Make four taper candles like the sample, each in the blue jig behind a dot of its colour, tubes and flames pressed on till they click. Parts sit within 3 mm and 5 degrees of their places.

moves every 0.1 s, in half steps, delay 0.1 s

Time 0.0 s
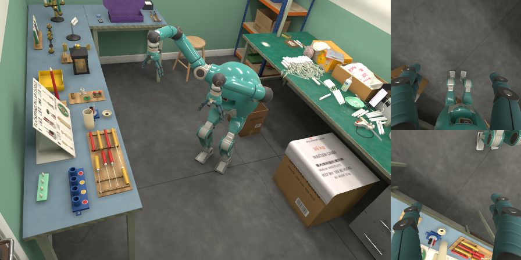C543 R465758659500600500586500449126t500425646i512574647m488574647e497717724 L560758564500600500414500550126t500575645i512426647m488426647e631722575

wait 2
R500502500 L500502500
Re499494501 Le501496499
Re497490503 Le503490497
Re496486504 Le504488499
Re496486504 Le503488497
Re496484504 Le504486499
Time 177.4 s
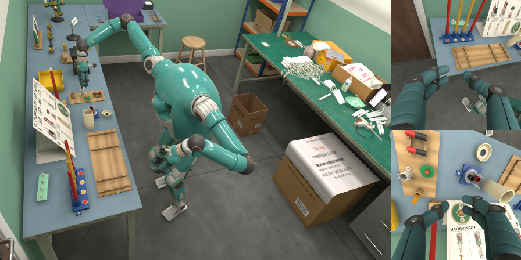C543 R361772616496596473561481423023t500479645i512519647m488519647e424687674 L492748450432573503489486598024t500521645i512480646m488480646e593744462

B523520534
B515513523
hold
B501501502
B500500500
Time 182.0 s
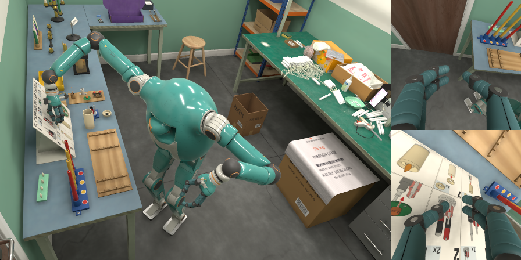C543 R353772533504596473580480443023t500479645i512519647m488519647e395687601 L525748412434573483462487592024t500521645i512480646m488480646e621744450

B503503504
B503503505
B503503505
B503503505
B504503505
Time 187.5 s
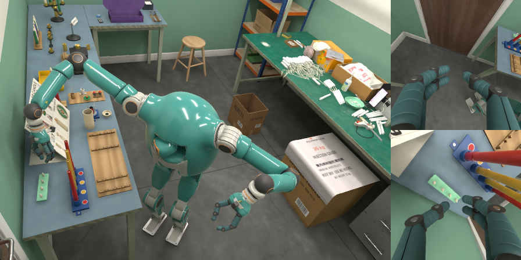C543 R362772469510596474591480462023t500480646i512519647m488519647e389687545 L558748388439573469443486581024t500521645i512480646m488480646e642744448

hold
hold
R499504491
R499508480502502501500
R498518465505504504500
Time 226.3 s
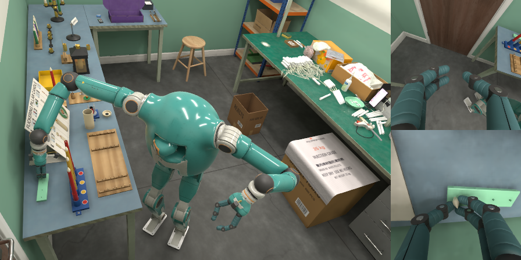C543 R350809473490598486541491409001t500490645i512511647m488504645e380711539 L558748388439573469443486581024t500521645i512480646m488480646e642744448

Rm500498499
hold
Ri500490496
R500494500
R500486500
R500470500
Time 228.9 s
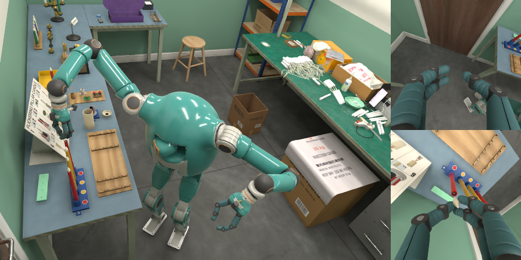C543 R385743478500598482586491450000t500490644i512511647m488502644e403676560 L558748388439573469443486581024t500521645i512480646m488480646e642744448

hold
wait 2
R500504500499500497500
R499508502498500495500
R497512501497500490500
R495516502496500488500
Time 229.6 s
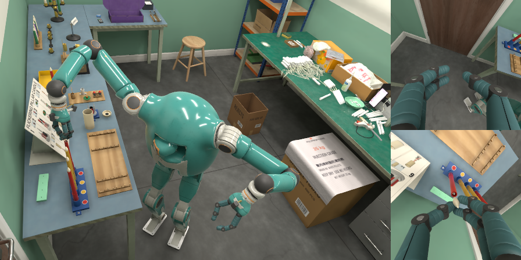C543 R385744478502598481586489450000t500490644i512511647m488502644e402677561 L558748388439573469443486581024t500521645i512480646m488480646e642744448

R497518501495500490500
R499516502498500493500
R502514501
R500514500
R500514500
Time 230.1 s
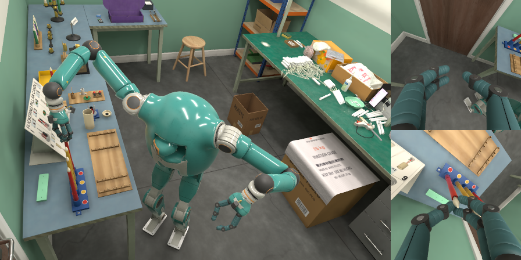C543 R384748478509597479585482451000t500490644i512511647m488502644e401678560 L558748389439573469443486581024t500521645i512480646m488480646e642744448

R500512500
R500512500
R500512500500500500500t500505499i500489496
hold
hold
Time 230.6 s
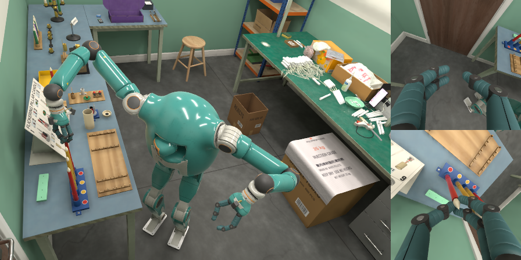C543 R384750478509597479585482451000t500491644i512512647m488502644e401678560 L558748389439573469443486581024t500521645i512480646m488480646e642744448

R500500500
R500496500
hold
hold
hold
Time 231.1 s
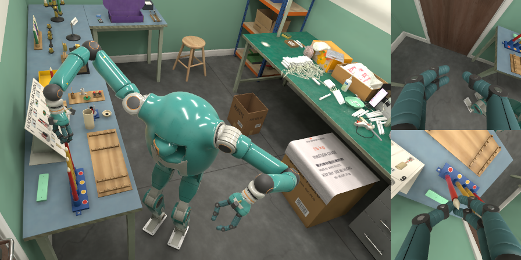C543 R384750478509597479585482451000t500490645i512511647m488501644e401678560 L558748388439573469443486581024t500521645i512480646m488480646e642744448

Rt500503499i500494498
Rt500501500i500499500m500501500
Rt500498500i500501500m500502500
Rt500497499i500503499m500503500
Rt500496499i500504499m500504500
Rt500492500i500508499m500512501
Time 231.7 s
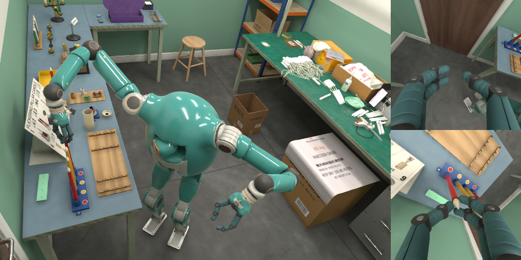C543 R384749478509597479585482451004t500488645i512514647m488503644e401678560 L558748388439573469443486581024t500521645i512480646m488480646e642744448

Ri500506500m500513502
Ri500503500m500512502
Rt500497500m500507502
Rm500504501
R500496500
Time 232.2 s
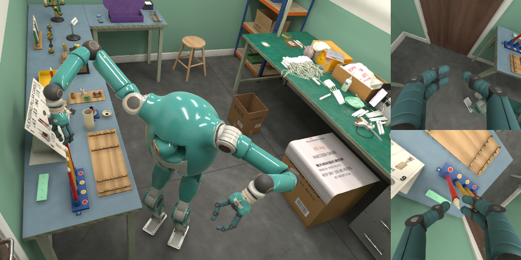C543 R384749478509597479585482451021t500480645i512520647m488517646e401678560 L558748388439573469443486581024t500521645i512480646m488480646e642744448

R500490500
R499476502
R499462502
R499454502
R497454503501500498500e497504501
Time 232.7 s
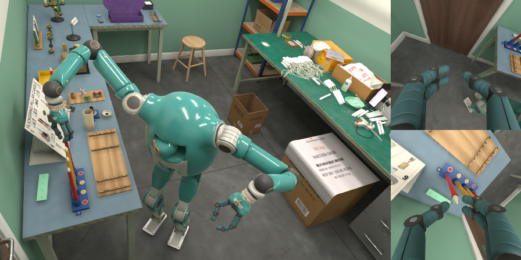C543 R384745478509597479585482451023t500479645i512519647m488519646e402677561 L558748388439573469443486581024t500521645i512480646m488480646e642744448

R494462504503500497500
R495478502501500496500
R499492502
hold
hold
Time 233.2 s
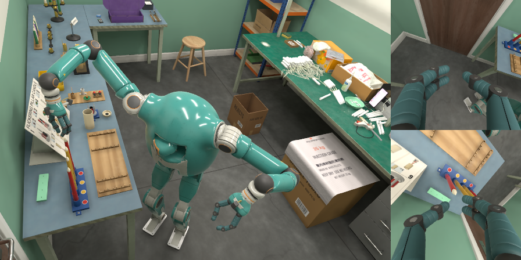C543 R384737479511597480585480450023t500479645i512519647m488519646e402678561 L557748388439573469443486581024t500521645i512480646m488480646e642744448

hold
R500490500
R501476503
R510458508
R522448515
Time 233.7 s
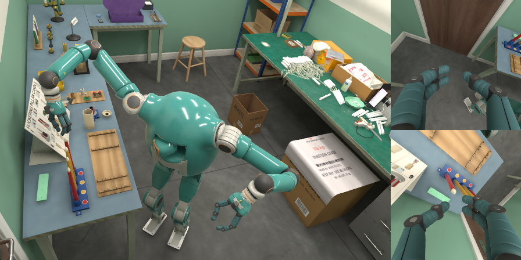C543 R384734479511597480585480450023t500479645i512519647m488519646e402678561 L558748388439573469443486581024t500521645i512480646m488480646e642744448

R548458533e533492531
R572476548e541508551
R584488557e535528560
R584494557e525544558
R575496551e518548549
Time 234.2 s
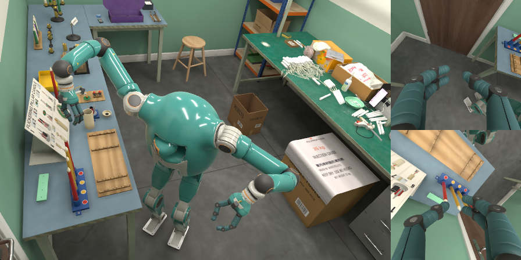C543 R398725488510597480585480450023t500479645i512519647m488519646e411679572 L558748389439573469443486581024t500521645i512480646m488480646e642744448

R565496543503500499500e510548536
R546496532e504536523
R527498519e500522513
R512500509e499510504
hold
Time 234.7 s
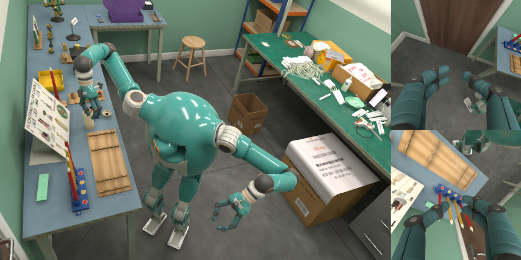C543 R413724498511597480585481450023t500479645i512519647m488519646e414689581 L558748389439573469443486581024t500521645i512480646m488480646e642744448

hold
hold
hold
hold
hold
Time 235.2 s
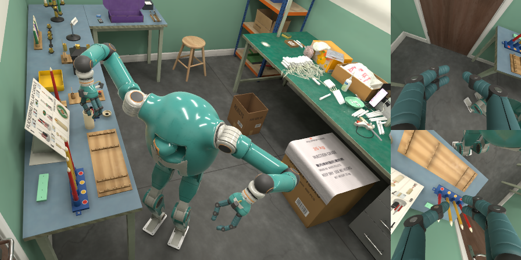C543 R413724499511597480585480450023t500479645i512519647m488519646e414690581 L558748389439573469443486581024t500521645i512480646m488480646e642744448

hold
hold
hold
hold
hold
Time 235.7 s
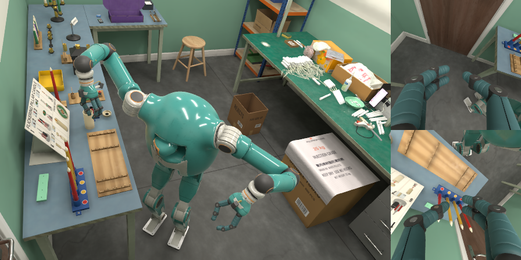C543 R413724499511597480585480450023t500479645i512519647m488519646e414690581 L558748388439573469443486581024t500521645i512480646m488480646e642744448

done
